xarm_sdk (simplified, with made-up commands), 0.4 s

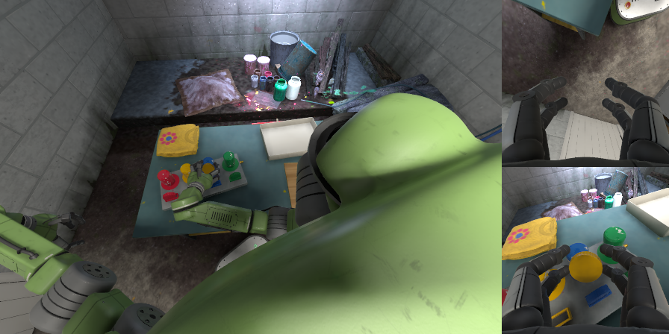R 491 -107 150, 66 -56 -50, -69 -72 -10, 43, tips 19 -30 147, 18 30 146, -18 32 147, -18 -32 147. L 531 412 157, 1 -2 -100, -97 24 -1, 57, tips 19 36 147, 18 -37 147, -18 -37 147, -18 36 147. Base. Head -37 60. Camera 86 -38 797, 39 -30 -87, -60 -80 0
right.set_servo_cartesian([491.5, -107.2, 149.9, -168.4, -59.4, -53.9])
right.set_gripper_position(292)
right.move_thumb(18.5, -29.9, 146.5)
right.move_index(18.4, 29.5, 146.5)
right.move_middle(-18.4, 32.1, 146.7)
right.move_ring(-18.4, -32.4, 146.8)
left.set_servo_cartesian([530.7, 411.9, 157.3, -179.2, -0.7, -104.0])
left.set_gripper_position(384)
left.move_thumb(18.7, 36.5, 146.6)
left.move_index(18.4, -36.5, 146.7)
left.move_middle(-18.4, -36.6, 146.7)
left.move_ring(-18.4, 36.2, 146.5)
base.move(0.0, 0.0, 0.0)
head.move(-37.0, 60.5)

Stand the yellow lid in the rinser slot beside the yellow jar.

right.set_servo_cartesian([493.8, -41.0, 124.5, -171.1, -69.2, -36.1])
right.set_gripper_position(296)
right.move_thumb(18.5, -30.1, 146.6)
right.move_index(18.4, 29.9, 146.5)
right.move_middle(-18.4, 10.0, 141.7)
right.move_ring(-18.4, -11.4, 141.8)
left.set_servo_cartesian([530.6, 411.6, 157.5, -179.2, -0.7, -104.0])
left.set_gripper_position(383)
left.move_thumb(18.7, 37.2, 146.6)
left.move_index(18.4, -37.0, 146.8)
left.move_middle(-18.4, -36.2, 146.7)
left.move_ring(-18.4, 37.3, 146.5)
base.move(-0.1, 0.0, 0.0)
